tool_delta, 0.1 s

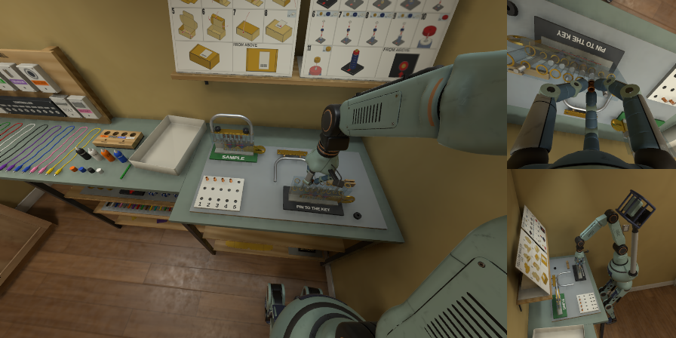R 206 496 327, 0 100 1, -95 0 30, 11, tips 0 -15 146, 12 7 146, -11 6 146. Base. Camera 665, 0 80 60, 100 0 0

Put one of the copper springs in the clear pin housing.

R500500500500500500503t500499500i501501500m498501500 B500500500
